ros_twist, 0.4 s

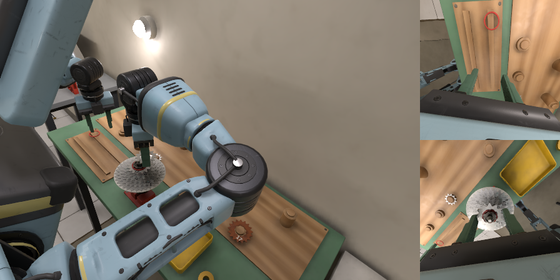R 406 -17 190, 1 -1 -100, -54 -84 0, 56. L 414 278 116, 1 -1 -100, 96 -27 1, 52. Base. Camera 139 -455 652, 61 49 -62, 69 -72 10

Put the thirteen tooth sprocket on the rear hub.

right_twist: {linear: {x: -0.027, y: 0.031, z: -0.046}, angular: {x: 0.01, y: 0.01, z: -0.14}}
right_gripper: {position: 0.043}
left_twist: {linear: {x: 0.017, y: 0.215, z: -0.068}, angular: {x: 0.00, y: 0.00, z: 0.41}}
left_gripper: {position: 0.052}
cmd_vel: {linear: {x: 0.000, y: 0.000}, angular: {z: 0.000}}
